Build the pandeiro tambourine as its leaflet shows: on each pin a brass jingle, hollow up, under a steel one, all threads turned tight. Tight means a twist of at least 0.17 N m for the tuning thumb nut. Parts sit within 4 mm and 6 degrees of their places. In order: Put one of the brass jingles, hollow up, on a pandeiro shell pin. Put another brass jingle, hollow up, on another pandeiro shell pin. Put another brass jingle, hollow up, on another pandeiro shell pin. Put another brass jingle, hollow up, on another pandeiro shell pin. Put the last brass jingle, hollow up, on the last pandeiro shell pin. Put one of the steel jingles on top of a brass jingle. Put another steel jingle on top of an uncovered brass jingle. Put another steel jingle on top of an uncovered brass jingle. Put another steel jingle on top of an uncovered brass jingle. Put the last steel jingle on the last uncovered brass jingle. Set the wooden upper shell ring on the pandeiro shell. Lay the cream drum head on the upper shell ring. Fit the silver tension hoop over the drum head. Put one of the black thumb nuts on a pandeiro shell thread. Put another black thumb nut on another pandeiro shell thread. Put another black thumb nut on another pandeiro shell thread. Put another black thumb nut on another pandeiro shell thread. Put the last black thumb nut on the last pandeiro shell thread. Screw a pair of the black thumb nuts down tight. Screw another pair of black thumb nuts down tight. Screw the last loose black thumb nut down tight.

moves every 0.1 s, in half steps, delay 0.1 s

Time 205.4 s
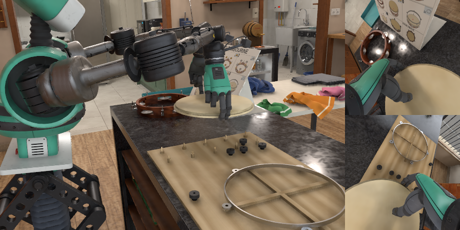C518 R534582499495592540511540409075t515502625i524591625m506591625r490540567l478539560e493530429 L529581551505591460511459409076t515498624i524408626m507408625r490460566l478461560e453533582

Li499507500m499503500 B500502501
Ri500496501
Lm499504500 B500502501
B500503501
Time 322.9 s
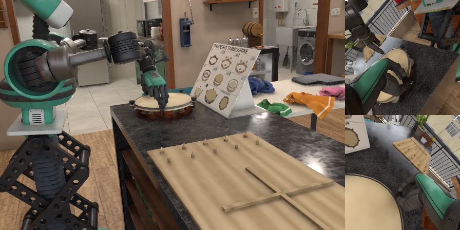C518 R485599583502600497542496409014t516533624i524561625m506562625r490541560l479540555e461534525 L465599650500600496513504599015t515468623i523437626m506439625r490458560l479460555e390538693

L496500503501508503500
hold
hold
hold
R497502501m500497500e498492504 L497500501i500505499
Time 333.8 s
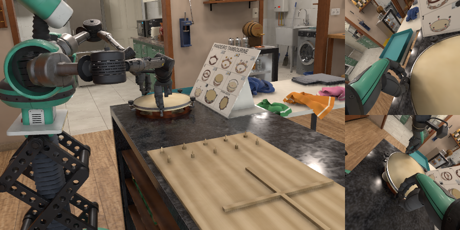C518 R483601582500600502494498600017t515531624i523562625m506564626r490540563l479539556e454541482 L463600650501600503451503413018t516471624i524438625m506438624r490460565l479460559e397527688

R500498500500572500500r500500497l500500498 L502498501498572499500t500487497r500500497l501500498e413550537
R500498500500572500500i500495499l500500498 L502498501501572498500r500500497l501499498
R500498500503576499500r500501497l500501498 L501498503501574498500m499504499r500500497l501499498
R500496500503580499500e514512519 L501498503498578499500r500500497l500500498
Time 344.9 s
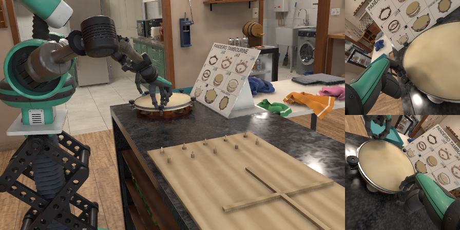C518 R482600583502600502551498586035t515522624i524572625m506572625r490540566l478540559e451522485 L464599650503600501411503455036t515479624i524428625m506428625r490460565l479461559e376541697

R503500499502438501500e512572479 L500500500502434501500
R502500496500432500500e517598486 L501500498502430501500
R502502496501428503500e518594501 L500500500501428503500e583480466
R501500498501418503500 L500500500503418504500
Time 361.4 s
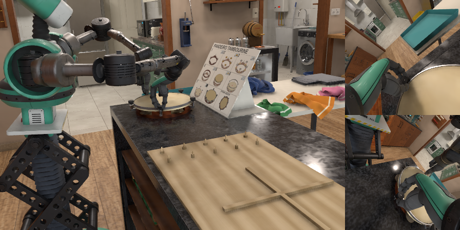C518 R483601582497600502431497572020t515529625i524563625m507566626r490540566l478539559e460547496 L464600650499600503520503402020t515471624i524437626m506437625r490460566l478461560e412525678

R503498499501602498500i499494498m499491497r500500497e467470423 L500498500501592498500r500500497e435494544
R502498501501602498500t501511497i499493498m499490497r500500497l501501497e468448441 L500498500498592499500t500490497i499505499r500500497l501500498e422512551
R500498500503590499500r500500497 L500500500500580500500t500488496i499506498m500504498l501500498e423536553
R500498500503576499500l500500498e482444483 L499498502501568498500m500505498r500500497l500500498e427552546
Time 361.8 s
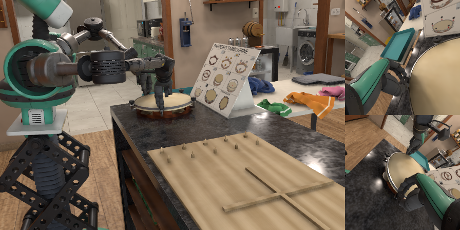C518 R483601582500600502494498600017t515532624i524563625m506564626r490540562l479540556e454541482 L464600650501600503457503410017t516470624i523437625m506438625r490460562l479461556e400526687

R500498500502570501500m500491496r500501497l500500498 L499498502498564499500t500487496i499508498m500506498r500500497l500500498
R500498500500570500500l500500498 L501498503498564499500l500500498
R500500500500574500500 L500498500498564499500
R501498498500580500500r500501498l500501498e514548508 L500498500498568499500t499487496r500499498l500499498
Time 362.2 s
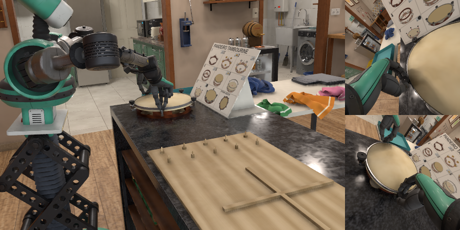C518 R483601583501600503547497588016t515532624i524562625m506564626r490541559l479540553e451531481 L464600650502600502418503442017t516470624i523437625m506439625r490460559l479461554e384535695

R502498501500590500500 L501498503500580500500
R503498499503598499500 L501498503500588500500
R501498503501596498500i499495499r500501499l500501499 L501498503498586499500r500499499l500499499
R499498502500588500500e527492583 L502498505496578498500
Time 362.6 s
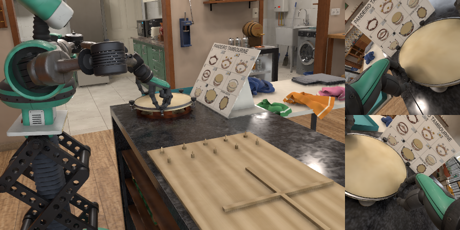C518 R484601583503600502591497542016t515531624i524562625m507564625r490541557l478541552e456537487 L464600650502600501400502497017t516469624i523437625m506439625r490459557l479460552e369543698

R499498502500558500500 L503498504496550498500
Rt500510497i499497499m499492497r499501499 L501498503498520499500r499498499l500499500
Rt500508498i499498499m500494498
hold
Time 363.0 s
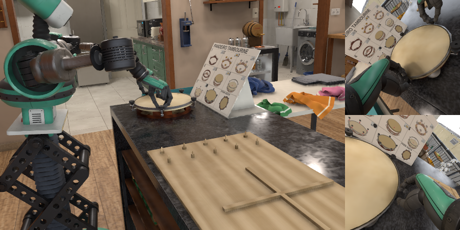C518 R484601583504600500600496500017t515531624i524562625m506563625r490542556l478542551e460536498 L465600650504600499406504535016t516469624i523437626m506439625r490458556l478459551e366544698

Rt500510498i500497499m500493498
Rt501511497i500496499m499492497
Rt500510497i500497499 L499496502
Rt500508497m499493497
Rt500509497 L497496501t498488497
Rt500511497i499497499m500493497
Rt501513497i499496499m500492497
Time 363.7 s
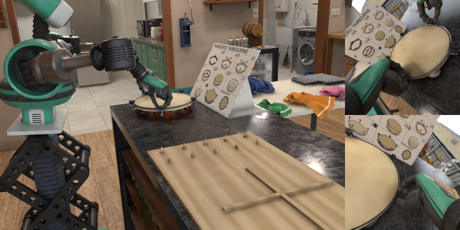C518 R484601583503600500600497501017t515530624i524562625m506563625r489543556l478542551e460536499 L464600650503600499406503535016t516469624i524437626m506439625r490457556l478458551e365544698

L499498502
R498496499t500507498i500498499m500495498 L499496502t499493498i500505499m500503499
R499494497t500500499i500500499m500499500 L499494502t500499500i500501500m500501500
R501492498500492500500t500499500i500501500m500501500 L499492502500492500500t500501500i500499500m500499500
R501494498498476499500t500499500i500502500m500502500 L498494499500476500500t500502500i499499500m500499500
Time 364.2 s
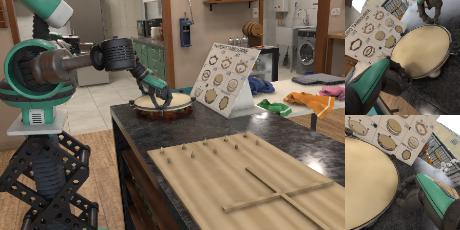C518 R484601583503600500600497501019t515529624i524562624m507564626r489543556l478542551e460536498 L464600651503600499406503534018t516470624i524435626m506438626r490457556l478458551e365544698

R499496497500454500500t499499500i500503501m500503500 L497496496500456500500t500502500i499498500m500498500
R499500497500428500500t499498500i500503500m500503500 L497500496500432500500t500503500i500497500m500497500
R499502497500410500500t500494500i500507500m500507500r500499502l500499501e470500426 L499500497500418500500t500507500i500493499m500491499r500501502l500501501
R499502497500404500500r500498506l501498505 L501500498500414500500r500502506l501502505
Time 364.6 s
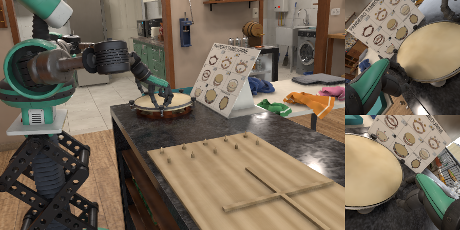C518 R484600583503600501591497541024t515527624i524565625m507567626r489543556l478542551e457537489 L464599651503600500400503495024t516472624i524432626m506435626r490457556l478458551e367543698

R499500497500406500500r500499505l500499504e474494452 L501500498502414501500t499504500i500497500m500494500r500501505l500501503
R499500497500414500500i500502501r500499503l501498504 L501500498502422501500t499502500r500501503l501501505
R500498500502422501500r500500502l501498503 L501498498502428501500r500500502l500500503
R500498500502424501500i500501500l501499503 L498500499501432503500r500500502l500500502
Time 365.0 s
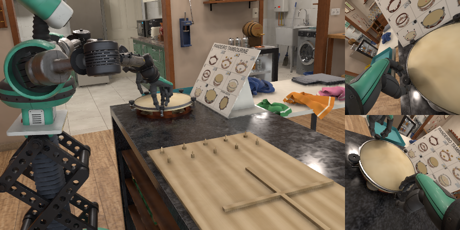C518 R483601582502600501546498589034t515522624i524571625m507572626r490541561l478539556e452536479 L464599650503600502420504440035t515478624i524428626m506428625r490459561l478460556e381538696

R500498500502424501500r500500502l500501503e510546508 L498500499501432503500r500500502l500500502
R500500500501422503500r500500502l500500502 L498502499501430503500r500500502e577482465
R498502499501416503500r500500502e520552534 L501500498502424501500r500500502
R498500499502406501500r500500502 L500500500501414503500r500500502l501501501e575488455
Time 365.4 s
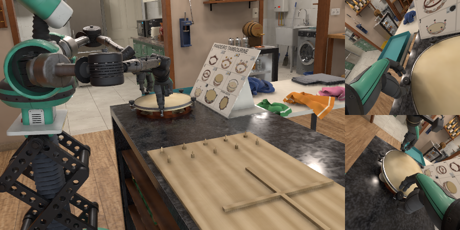C518 R483600582500600502491498600035t515522624i524572625m507572626r490541564l478539559e453543481 L464599650502600503461503408035t515478624i524428626m506428625r490459564l478460559e397534690

R497502501499398502500 L498502499499408502500e570476447
R499498502500396500500 L498500499499406502500e559464446
R496498503500422500500r500499501 L500498500501428503500r500501501e541472459
R497500501499464502500 L498498499501466503500
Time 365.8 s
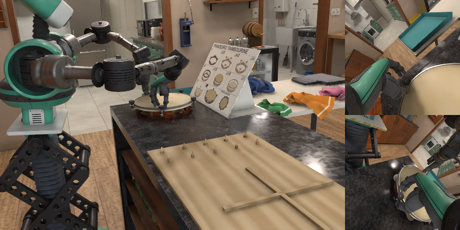C518 R483600582498600503427496568035t515522624i524572625m507572626r490541565l478539559e459550495 L464599650500600503526503403035t515478624i524428626m506428625r490459565l479461560e411529680

hold
hold
hold
hold
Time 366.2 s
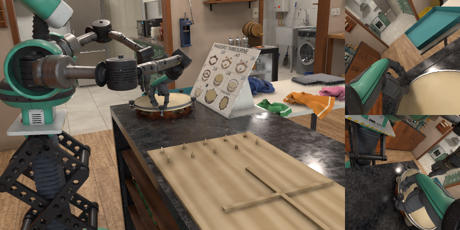C518 R483600582497600502422496562035t515522624i524572625m507572626r490540566l478539559e461550500 L464599650499600504534504406035t515478624i524428626m506428625r490460566l479461560e414528678

hold
L500502500
hold
L500500500
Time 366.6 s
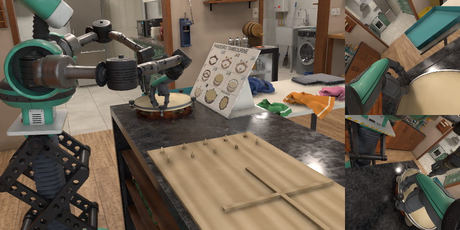C518 R483600582497600502422496562035t515522624i524572625m507572626r490540566l478539559e461550500 L464599650498600503533504406035t515478624i524428626m506428625r490460566l479461560e414528678

hold
hold
R502504501t500503500i500497500m500496499 L500504496t500497500i500505500m500503500
R504506500t500509500i500492500m500490499 L499506493t500491500i500511500m500509500
Rt500511500i500489500m500487500 L501504494t500488500i500512500m500512500
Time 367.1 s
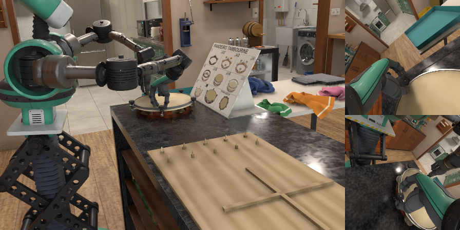C518 R483601582497600502422496562032t515524624i524570625m507570625r490540566l478539559e461550500 L464600650498600503533504406032t515477624i524431626m506429625r490460566l479461560e414528677

R500502500t500506500i500494500m500495500 Lt500490500i500507499m500511500
Rt501509497i499497499m499497498r500500499l501501499 Lt500501500i500502499m500506500
R500500500t502522492i498493497m499492495r500500497l501501498 Lt501494498i499508498m500502498
Rt504533486i498487495m499486493l501500497 Lt502481493i498515496m499508495r500500498l500500498
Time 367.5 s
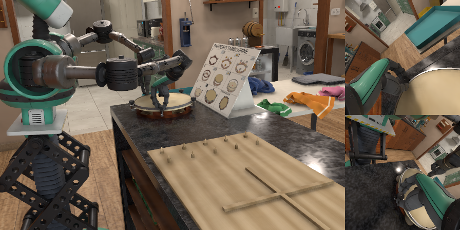C518 R484601582497600502422496562018t515530624i523562625m506563625r490540566l479539559e461551501 L464600649498600504534504406018t515471625i524436626m507439626r490460566l479461560e415528677

R499498502500504500500r500500497l501500497 L501500498500506500500t504468487i497520493m499513493r500500497l501500497
R499498502501518498500t502531486i498486495m499484493r500500497 L500500500500520500500t504467485i496521491m499515492r500500497
R499498502501536498500r500500497l501500498 L500498500498536499500i495522491m499515493r500500497l501499497
R499498502500560500500m500483493r500500497l500500498 L500498500498558499500i495522491r500500497e472488519
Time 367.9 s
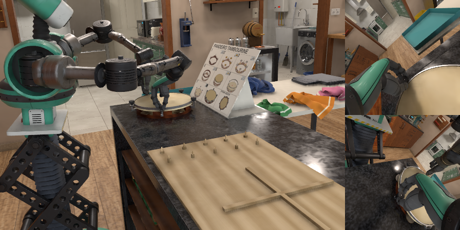C518 R484602582498600502428497569014t516533623i524561624m505563624r490540562l479539555e460551499 L464601649499600504524504403014t514468624i524437626m506440624r490460563l479461557e414528677

R501498503500578500500t501527489i498488496m501485494l500500498 L500498500500576500500i497523491r500500497l500500498
R502498501501588498500t500521492i498491497m501488495r500501497l500500498e472476430 L498498499500584500500r500500497l500500498
R500498500503588499500l500501498 L499498502498586499500
R502498501502584501500t503521492i498492497r500501498 L499498502500582500500i494521492r500499497l500499498
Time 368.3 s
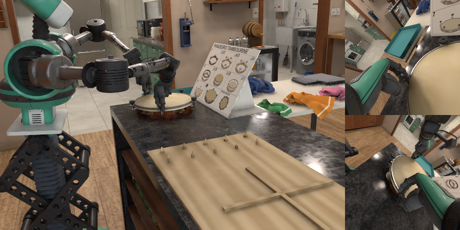C518 R484601582500600502478498597015t513532624i523560624m507564625r490540559l479539553e456548486 L464600649500600503469503405013t515467624i527439626m505440625r490460559l479460554e405526683

R501498503500580500500t506524491i499491497m498485494r500501498 L499498502501576498500t504470487i493519493m501513494l500499498
R501498503501556498500t506521492i499493497m498486494l500501499e490468485 L499498502501552498500t504472488i494519493e441528532
R500498500503524499500r500501499 L499498502500522500500t503473489m500512495r500499499l500499499
Rr500502499l500501499 Lt502475490i496519493m500511495l500499499
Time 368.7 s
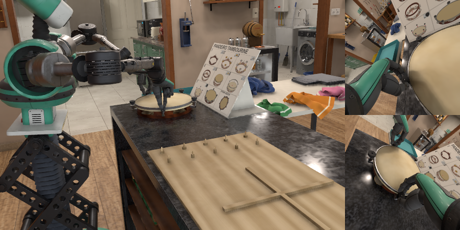C518 R484601583502600503524496597015t513532623i524560624m506564625r490541557l478541551e452542479 L464600650502600503430504428014t516468624i525438627m506440625r490459557l478459552e391531692

Rt506524491i498491497m500485493 Lt501476491i495518493m500509495r500498499
Rt507527489i498490496m500483492 Lt500478492i496517494m500508496
Rt507530487i498488496m499481492 Lm500508496
Ri498487495m498481491
R496496500 Lt501476491i496518493m500509496
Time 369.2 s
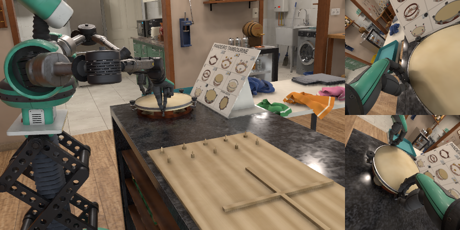C518 R484602583501600504525496597015t513533623i523560624m507564625r490543556l478542551e452541478 L464600650502600503430503429014t516468624i525438627m506440625r490458556l478458551e390531692

Rt507531486 L500496500t501474490
Lt501473489i495519492m500510495
Lm500511495
L498498499
